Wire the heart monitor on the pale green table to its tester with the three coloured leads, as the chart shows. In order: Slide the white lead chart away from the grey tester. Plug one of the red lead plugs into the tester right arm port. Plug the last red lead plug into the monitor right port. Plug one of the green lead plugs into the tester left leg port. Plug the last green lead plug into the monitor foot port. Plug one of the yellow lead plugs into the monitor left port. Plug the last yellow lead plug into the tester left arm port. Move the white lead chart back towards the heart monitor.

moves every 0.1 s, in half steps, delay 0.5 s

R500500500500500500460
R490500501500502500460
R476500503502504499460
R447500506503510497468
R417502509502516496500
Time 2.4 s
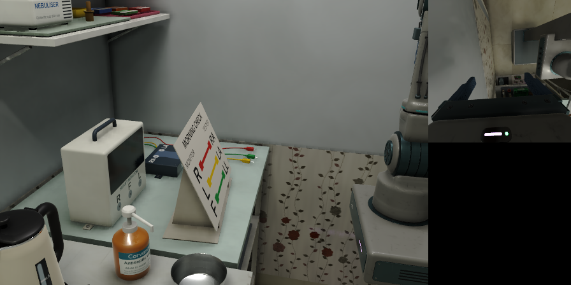C522 R668563582500600500480500402110e630506502

R396502512503520495500
R384502514503520495500
R383502512505522493500
R380504509503524495500
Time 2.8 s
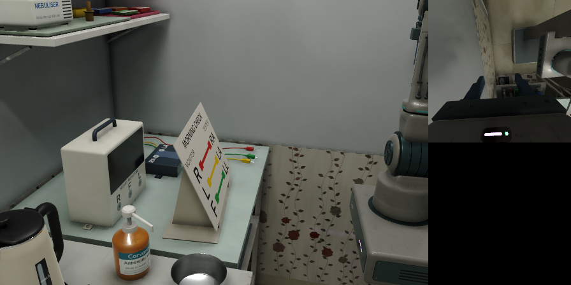C522 R665563582500600501478501402053e630506501

R382504505505524493500
R381502501506524495500
R383504496506524495500
R381506492503524495500
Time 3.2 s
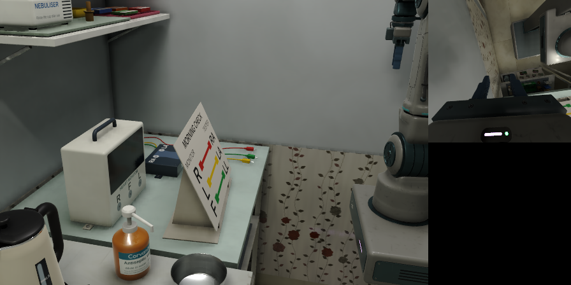C522 R644563584504600503465504406045e627505496

R382506486503526495500
R382506481505526493500
R386506473506526495500
R387508468506526495500
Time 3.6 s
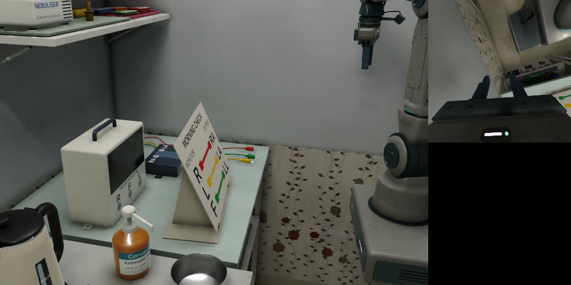C522 R620564585510599505450509414045e624505494

R389508461505528493500
R391508454505528493500
R394510446505528493500
R399510442505528493500
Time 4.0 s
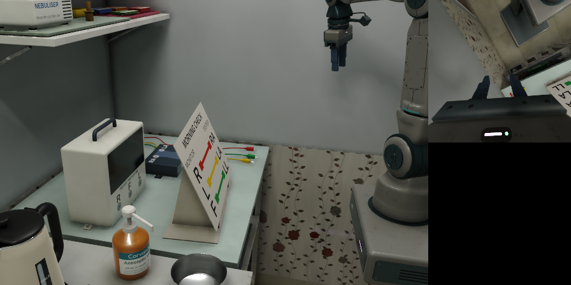C522 R597565581515599506436515424045e621505496

R401510435505528493500
R404512430505528493500
R409512423506528495500
R413512419506526495500
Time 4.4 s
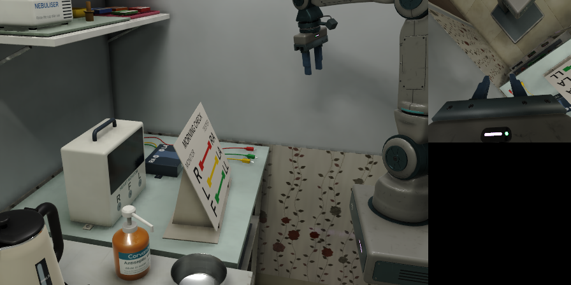C522 R574567573521598506424520438045e617506499

R419512414503526495500e464510516
R422512411503526495500e461512516
R427514407503526495500
R430514402505526493500
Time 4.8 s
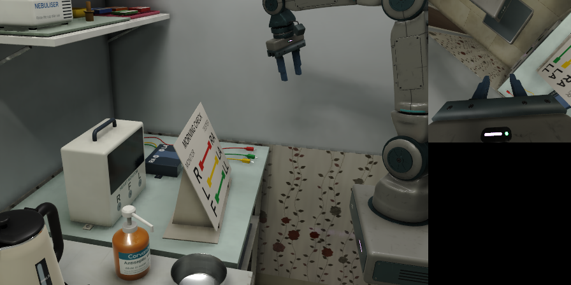C522 R555569559527596505415527455045e610507502

R437514398505526493500
R440514398505524496500
R445514394505524496500
R448514392503524495500
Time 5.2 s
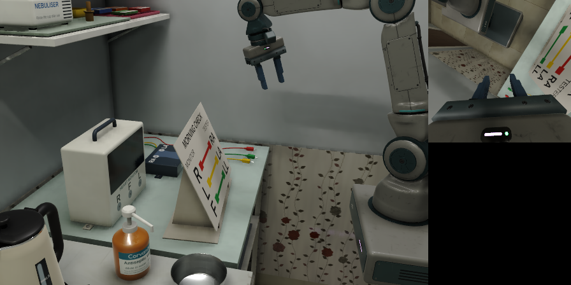C522 R537572539533594503409532474045e600510505

R452514396503522495500
R455512403502520496500
R463510418502518496500
R470508433503514497500e465516493
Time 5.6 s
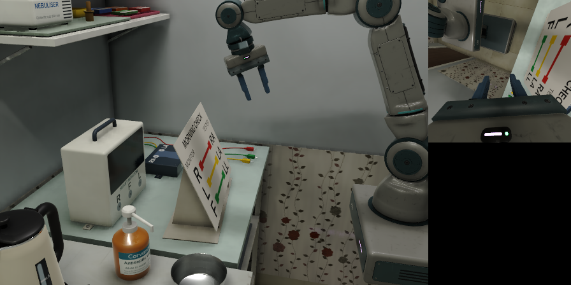C522 R525575518537593500407537491045e590513504

R479508452502510499500
R486504469500506500500
R493502483500504500500
hold
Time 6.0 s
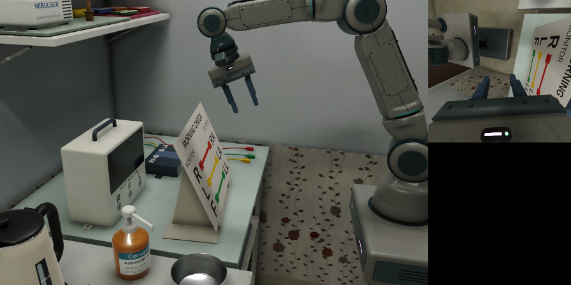C522 R517577500540592497408540504045e583516502

hold
hold
B500500499
B501500493
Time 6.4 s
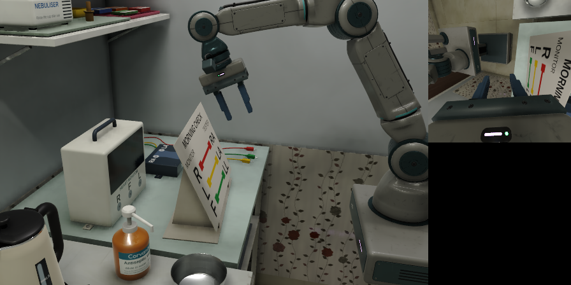C522 R513578491541591495409541510045e578518500

B502500483
B504500470
R500500503 B506500457
R500500503 B507500446
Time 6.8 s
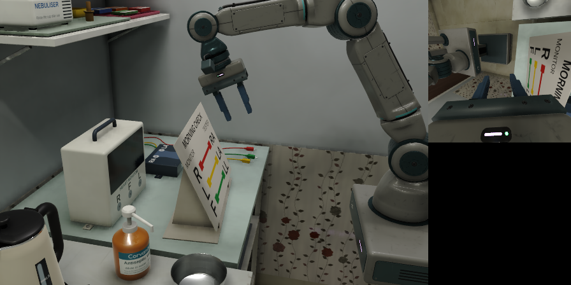C522 R513578490541591495409541511045e577518500

B508500437
R500500503 B509499430
B510499423
R500500503 B511499418
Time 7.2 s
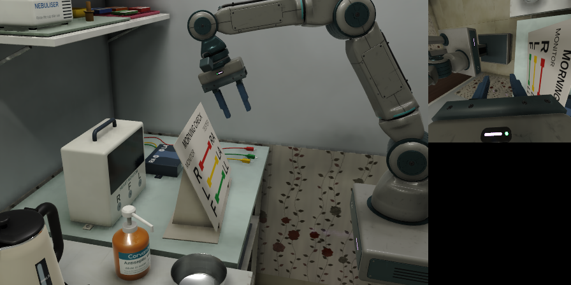C522 R513578499540591493410541517045e577518504

B511499415
B512499414
B511499414
B511499417
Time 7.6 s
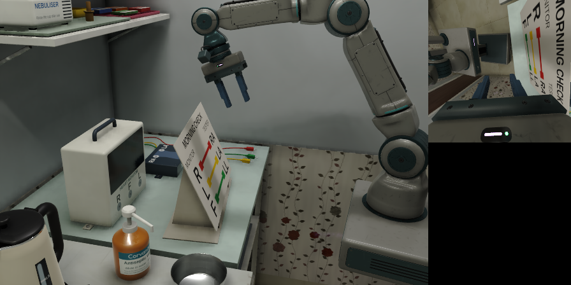C522 R514578521539591486414541531045e578518513

B510499421
B510499427
B509499435
B508499444
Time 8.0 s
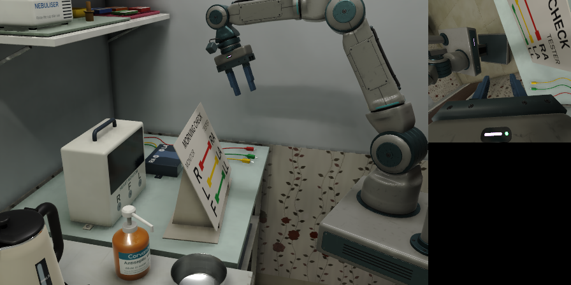C522 R524578554534591476426541553045e584518532

B506500455
R498500498 B504500466
B503500478
hold
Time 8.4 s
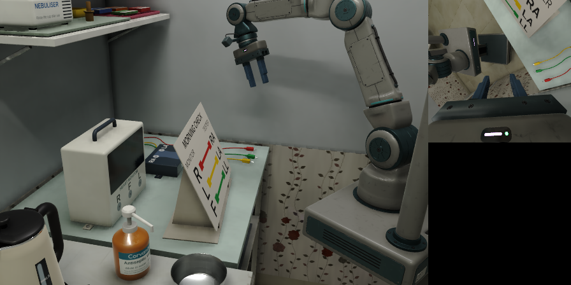C522 R536578575529591471437541566045e590518541

R498500498 B502500503
B504500515
B507500528
B511500540
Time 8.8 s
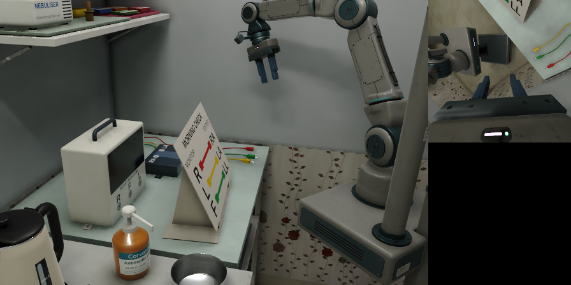C522 R545578588525591467445541573045e596518547

R498500500 B514500551
B517501561
R498500500 B519501569
B521501576
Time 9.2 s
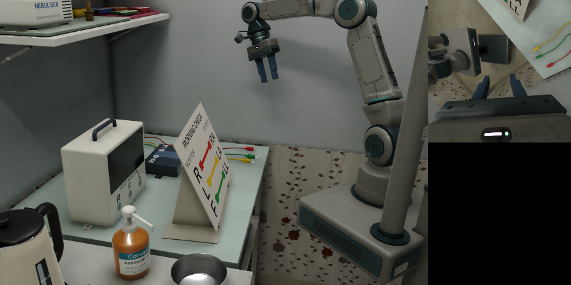C522 R542578587525591468443541572045e594518548

B523502581
R501500498 B524502586
R499500497 B525502588
B524502587
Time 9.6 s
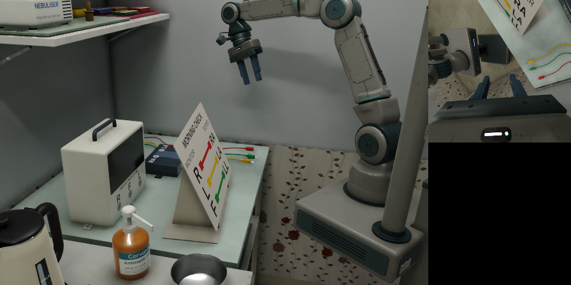C522 R527578579530591472434541563045e585518548

B524502586
B523502583
B522502577
B520502570
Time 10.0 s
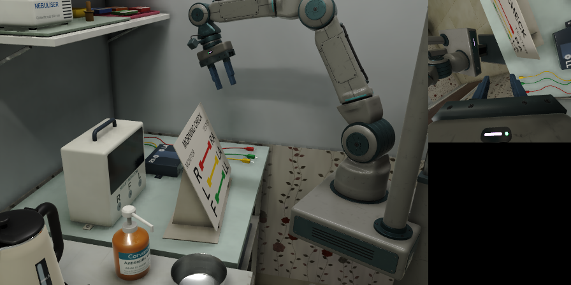C522 R504578562535591479422541547045e569518545

B518501561
R501500501 B515501552
B512501541
B509501531
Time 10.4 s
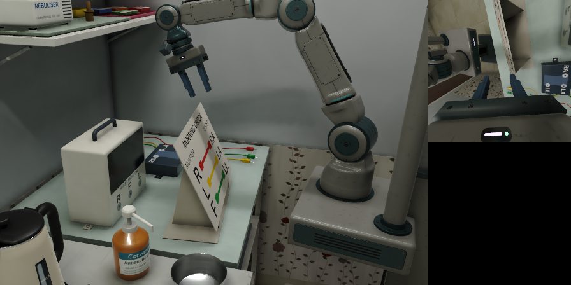C522 R485578539539591488413541528045e552518537

R500498503 B505500518
hold
hold
R501500502
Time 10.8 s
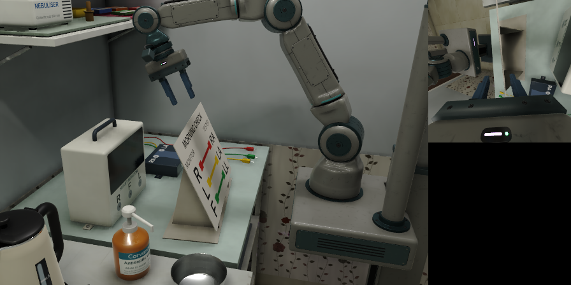C522 R475578520541591494410541513045e540518529

hold
hold
hold
R505510503
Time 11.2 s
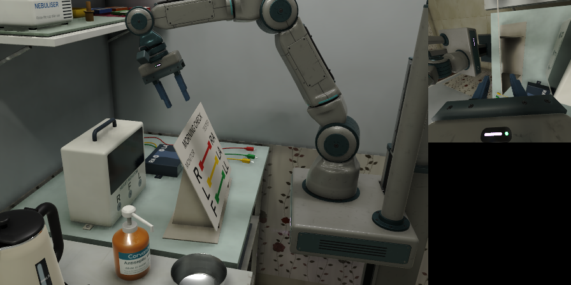C522 R473578515541591496409541509045e537518526

R511524507
R520544512500502500500
R527560517500504500500
R529568520499504498500
R528566518499504498477
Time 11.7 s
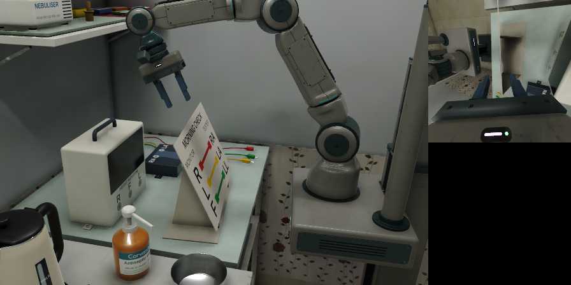C522 R473578515541591496409541509045e537518526

R523556515
R520544512500502500500
R515530508
R508520506
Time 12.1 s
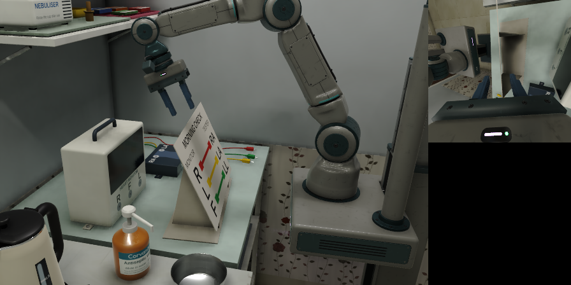C522 R477586518541591496409541510045e540517527

hold
hold
hold
R500500500500500500478
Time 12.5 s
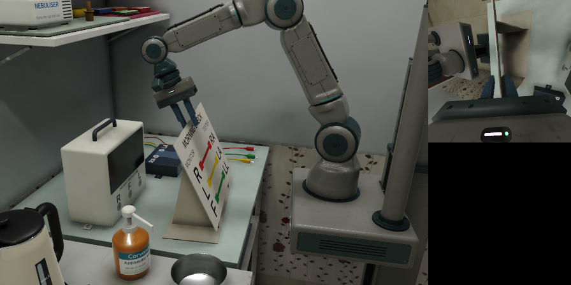C522 R482598521542591494410542512022e541517528

hold
hold
hold
R500498500
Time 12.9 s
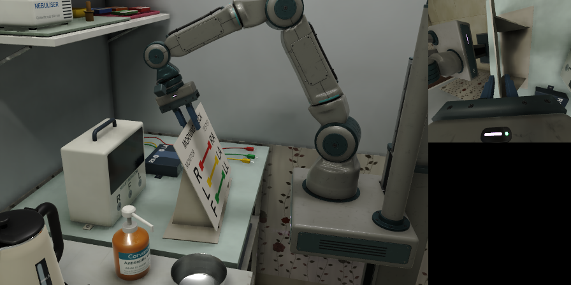C522 R483600521542591494410542512022e541516528

R500494500
R500490500
hold
hold
hold
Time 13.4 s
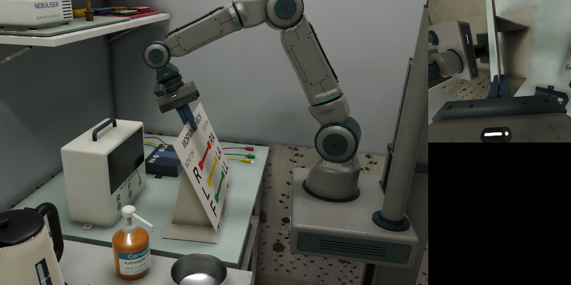C522 R483600521542591494410542512002e541517528

R506494495500502500500
R514490488
R530486477500504500500
R543484467500506497500
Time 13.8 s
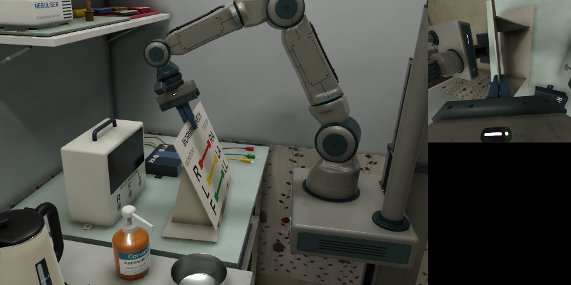C522 R483599521541591494410542512002e542516528

R555488459500506497500
R558496454502506499500
R555504457500506500500
R547506463500506500500
R535512476499506498500
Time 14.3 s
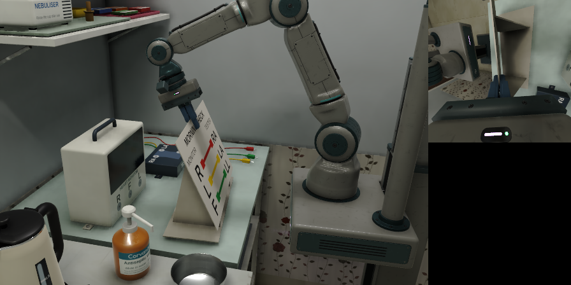C522 R485598519541591494410541513002e545515527

R524514482
R514514488
R509510492
hold
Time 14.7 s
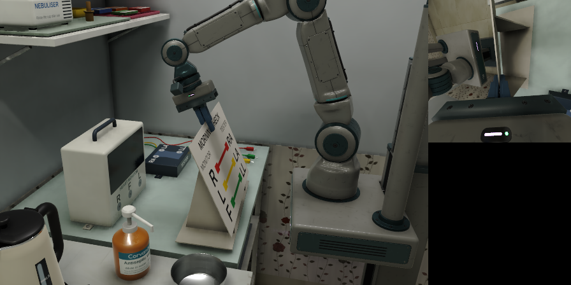C522 R496597511541591492411542518002e554510522

hold
hold
R500502500500500500536
hold
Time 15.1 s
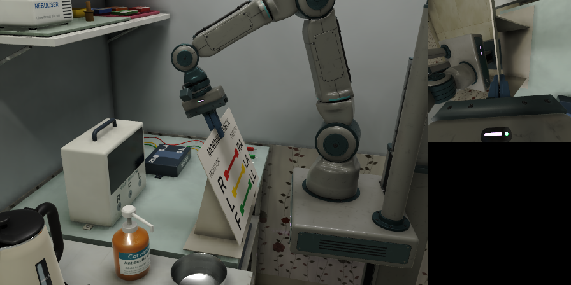C522 R502600506541591491411542520002e558509520

hold
hold
R497492503
R492480509
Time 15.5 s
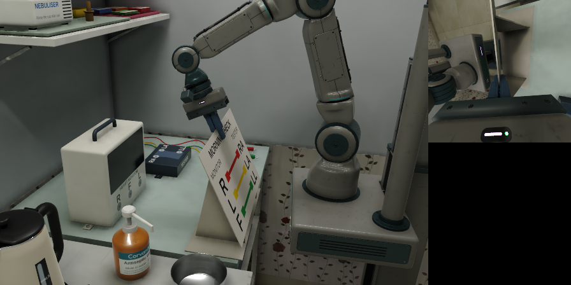C522 R502600506541591491412542520007e558509520

R485458523501502502500
R478434539503504500500
R482428562506508498500
R495444588512518495500
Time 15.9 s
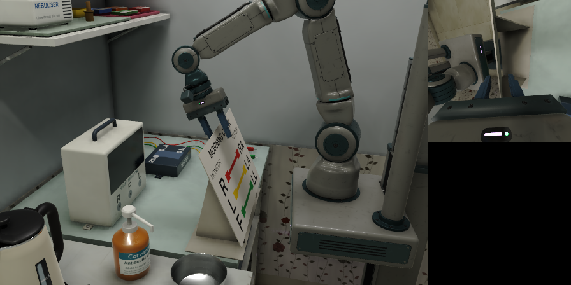C522 R502600506541591491412542520038e558509520

R512464608518526493500
R522478617521530490500
R523486619521532490500
R526490619524532491500e497504528
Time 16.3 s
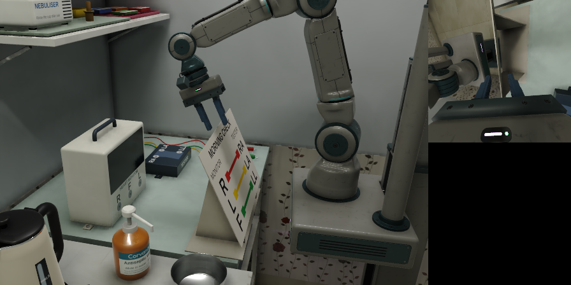C522 R499591512541591491412542522038e559508520

R526490619524532491500
R526490619524532491500
R525496617524532491500
R529506616524532491500
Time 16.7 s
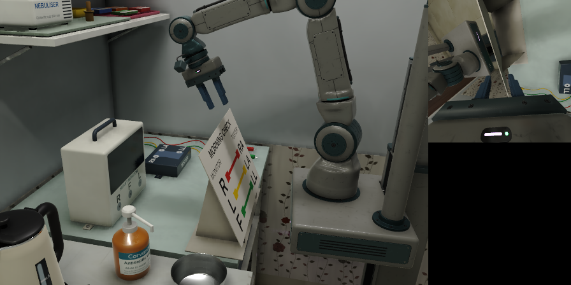C522 R501584533544590494419542542038e560508523

R531520612524532491500
R531536609522532492500
R531550602523532494500
R531566594522530492500
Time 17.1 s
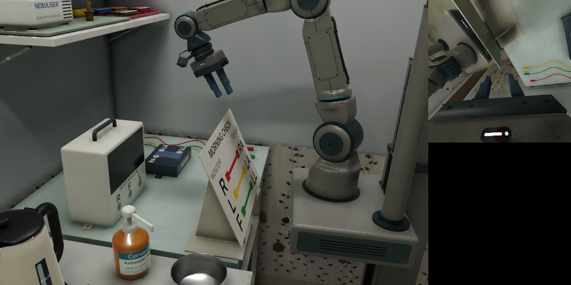C522 R506582557548588497434538565038e559509528

R531578584522528492500
R530588574520526493500e471530550
R531592568519524495500
R531594568518524493500
